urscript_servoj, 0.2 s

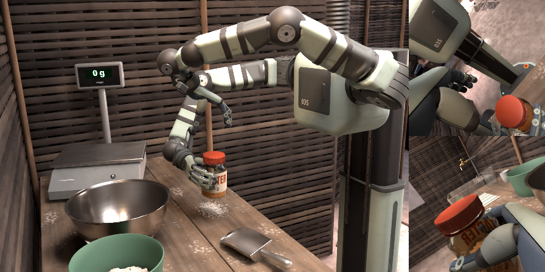R joints 90 21 22 73 -68 -40 6, 436 -23 135, -73 65 -20, 67 75 0, 66, tips 12 -1 105, 17 82 106, 3 74 106, -11 76 102. L joints 126 -12 34 60 -9 -101 -138, 446 -25 272, -1 0 -100, 100 -7 -1, 81, tips 13 10 103, 18 -89 104, 3 -89 105, -11 -90 102. Torso joints 762. Camera 846 921 525, -36 -90 -26, -92 38 -5
servoj([1.5767, 0.3710, 0.3786, 1.2697, -1.1901, -0.6898, 0.1072]) # right
rq_move(46) # right
set_thumb([0.012, -0.001, 0.105]) # right
set_index([0.017, 0.082, 0.106]) # right
set_middle([0.003, 0.074, 0.106]) # right
set_ring([-0.011, 0.076, 0.102]) # right
servoj([2.2038, -0.2102, 0.6019, 1.0507, -0.1529, -1.7613, -2.4162]) # left
rq_move(0) # left
set_thumb([0.013, 0.010, 0.103]) # left
set_index([0.018, -0.089, 0.104]) # left
set_middle([0.003, -0.089, 0.105]) # left
set_ring([-0.011, -0.090, 0.102]) # left
set_torso([0.762])

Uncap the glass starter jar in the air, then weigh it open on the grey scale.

servoj([1.5747, 0.3705, 0.3966, 1.2455, -1.1966, -0.7199, 0.1341]) # right
rq_move(95) # right
set_thumb([0.013, 0.031, 0.105]) # right
set_index([0.017, 0.066, 0.108]) # right
set_middle([0.004, 0.056, 0.102]) # right
set_ring([-0.010, 0.068, 0.102]) # right
servoj([2.2077, -0.2356, 0.5711, 1.0509, -0.1974, -1.7671, -2.4488]) # left
